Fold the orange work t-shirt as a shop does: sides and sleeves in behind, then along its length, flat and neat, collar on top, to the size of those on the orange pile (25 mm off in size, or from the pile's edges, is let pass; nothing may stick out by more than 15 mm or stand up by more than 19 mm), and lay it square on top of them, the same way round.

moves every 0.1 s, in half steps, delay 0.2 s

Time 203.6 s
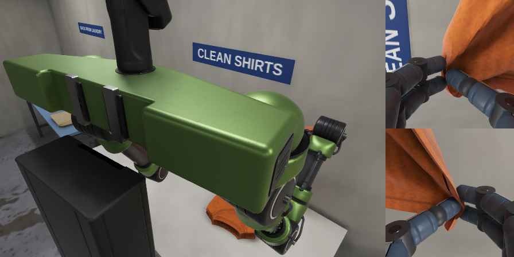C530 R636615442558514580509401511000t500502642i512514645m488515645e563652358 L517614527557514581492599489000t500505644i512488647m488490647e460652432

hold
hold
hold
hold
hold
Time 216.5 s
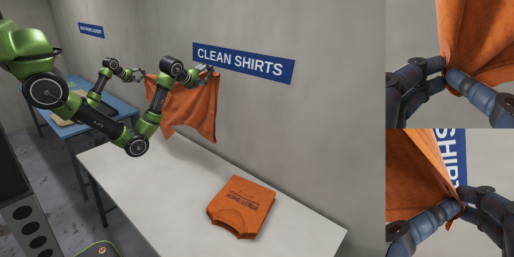C530 R521577511574500568501400500000t500502642i512514645m488515645e439631448 L418612622572517567488599488000t500505644i512488647m488491647e339641534

R538522535497498503500 L531506537497498503500
R548532546497498503500 L538510547496498504500
R551538549496498504500 L542512551496498504500
R551542549494500505500 L542514551496500504500
R549544547495500507500 L541514550496500504500
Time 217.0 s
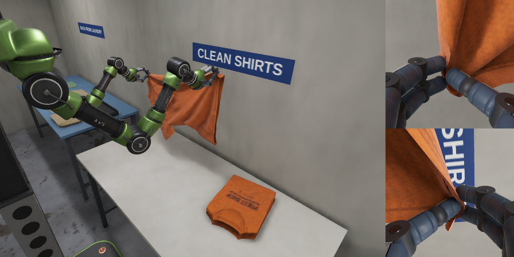C530 R529583518573503568503400502000t500502642i512514645m488515645e441628450 L424613630571520567486598486000t500505644i512488647m488491647e344636540

R546546544495500507500 L538516547
R544548544494500505500 L538516544497498503500
R541552541494500505500 L537518542497498503500
R541556538493500507500 L535520541497500506500
R538558535493500507500 L534522539
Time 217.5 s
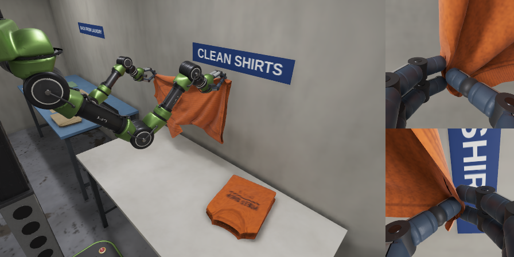C530 R539593528573509568507400506000t500502642i512514645m488515645e443624454 L433617640571523567483597483000t500505644i512488647m488491647e349630546

R537562534491500508500 L534526537497500503500
R533564532493500510500 L531528534497500503500
R527560527494500508500 L527524529
R521552519494500508500 L520520522
R514536512 L514514515499500501500
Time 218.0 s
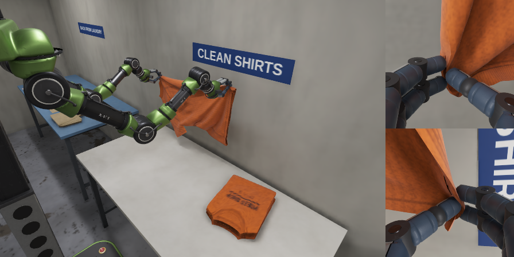C530 R547606536572517568513401511000t500502642i512514645m488515645e446620457 L440623648570526566481596482000t500505644i512488647m488491647e354623551

R507524507497500503500 L508508509
hold
hold
R499500499
hold
